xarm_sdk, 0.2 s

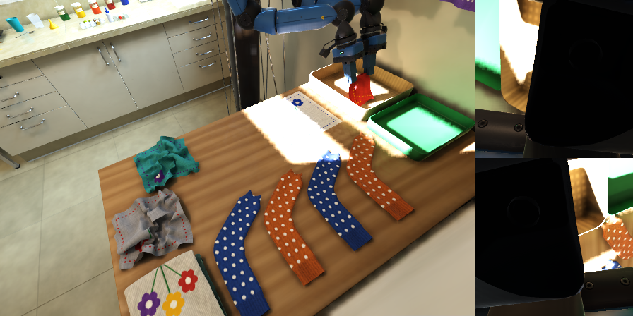R 480 160 105, 43 13 -89, 90 5 44, 2. L 475 250 105, 44 -7 -89, -90 -6 -44, 2. Base. Camera 1005 -514 601, -60 21 -77, 42 90 -8
right.set_servo_cartesian([479.8, 160.3, 105.1, 153.8, -5.2, 95.8])
right.set_gripper_position(16)
left.set_servo_cartesian([474.6, 249.6, 104.9, -153.9, -5.0, -88.9])
left.set_gripper_position(21)
base.move(0.0, 0.0, 0.0)

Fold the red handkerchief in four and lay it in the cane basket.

right.set_servo_cartesian([469.1, 159.9, 102.5, 153.3, -5.1, 95.8])
right.set_gripper_position(0)
left.set_servo_cartesian([463.9, 249.1, 102.3, -153.4, -4.8, -88.9])
left.set_gripper_position(0)
base.move(0.0, -0.1, 0.0)
